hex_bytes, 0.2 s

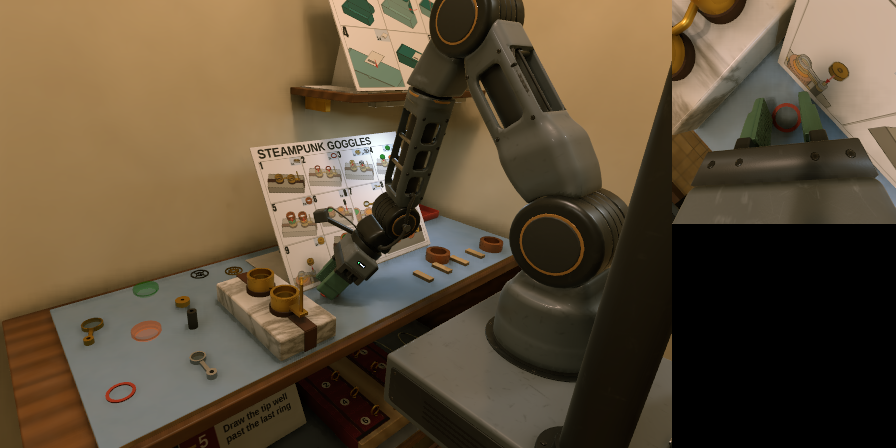R -4 406 723, -65 76 -5, -8 -1 100, 36. Base. Camera 1291, 1 36 93, 100 -3 0

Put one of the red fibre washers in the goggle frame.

9297CD77782C81A7F0A7A800800800
